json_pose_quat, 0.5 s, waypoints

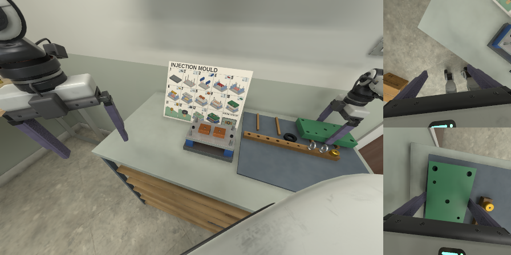R 286 -789 40, 0 0 -100, -75 66 0, 128. L 436 115 223, 0 0 -100, 0 -100 0, 128. Base. Camera 145 -32 489, 65 -28 -70, -39 -92 0
{"right": {"position": [0.286, -0.789, 0.040], "rotation": [0.001, 0.410, -0.912, -0.001], "gripper": 0.128}, "left": {"position": [0.436, 0.115, 0.223], "rotation": [0.000, 1.000, 0.001, 0.000], "gripper": 0.128}, "base": [0.000, 0.000, 0.000]}

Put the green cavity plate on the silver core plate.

{"right": {"rotation": [-0.002, 0.410, -0.912, 0.001], "gripper": 0.110}}
